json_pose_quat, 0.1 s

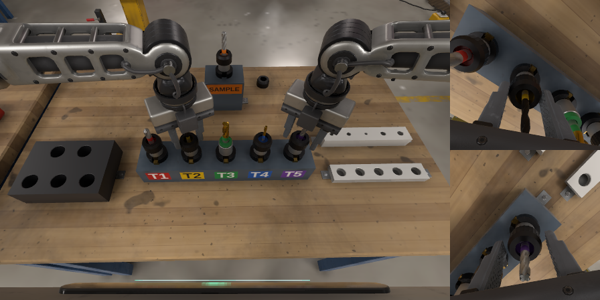R 394 -167 126, 0 0 -100, -55 -83 0, 52. L 390 80 129, 0 0 -100, 41 -91 0, 41. Base. Head 0 57. Camera 110 0 518, 54 0 -84, 0 -100 0
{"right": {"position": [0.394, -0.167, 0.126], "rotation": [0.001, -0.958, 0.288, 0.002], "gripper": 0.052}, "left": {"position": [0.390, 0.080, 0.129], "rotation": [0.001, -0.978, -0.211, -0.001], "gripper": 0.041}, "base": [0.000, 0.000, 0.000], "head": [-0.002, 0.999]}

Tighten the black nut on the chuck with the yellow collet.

{"right": {"position": [0.394, -0.167, 0.127], "rotation": [0.000, -0.999, 0.052, 0.002]}, "left": {"rotation": [0.000, -1.000, 0.028, -0.001], "gripper": 0.031}, "head": [-0.001, 0.997]}
